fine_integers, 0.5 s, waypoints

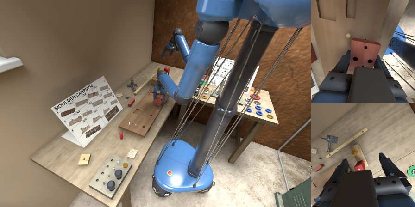R 441 -445 322, 34 -15 -93, -40 -91 0, 94. L 342 -76 89, 0 0 -100, -100 -1 0, 69. Base. Camera 43 832 814, 26 -73 -63, -92 -40 8
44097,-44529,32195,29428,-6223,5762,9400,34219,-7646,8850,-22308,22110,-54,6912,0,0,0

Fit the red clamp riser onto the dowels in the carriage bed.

44100,-44559,32180,29431,-6225,5762,9400,34331,-8014,7301,-22404,22013,-51,5963,11,3,2
